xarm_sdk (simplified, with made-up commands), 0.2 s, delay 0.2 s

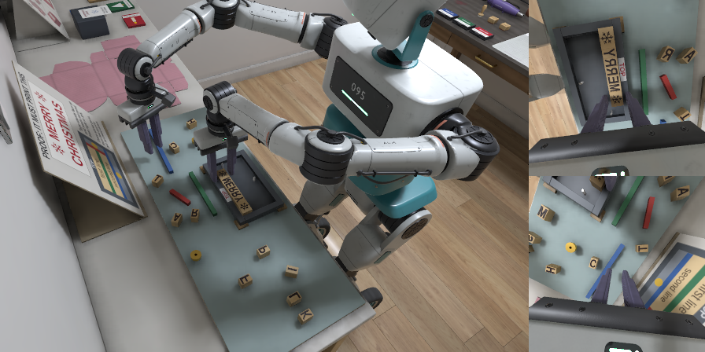R 575 -279 874, 0 0 -100, 90 44 0, 24. L 432 -130 844, 0 0 -100, 100 5 0, 41. Base. Camera 692 503 1626, -35 -56 -75, -88 47 7
right.set_servo_cartesian([575.2, -278.6, 874.1, -179.9, 0.0, 116.1])
right.set_gripper_position(161)
left.set_servo_cartesian([431.8, -130.3, 843.9, -179.9, 0.0, 93.1])
left.set_gripper_position(275)
base.move(0.0, 0.0, 0.0)

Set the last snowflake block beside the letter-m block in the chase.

right.set_servo_cartesian([575.2, -278.8, 873.9, -179.9, 0.0, 116.1])
left.set_servo_cartesian([431.9, -130.4, 849.1, -180.0, 0.0, 93.0])
left.set_gripper_position(280)
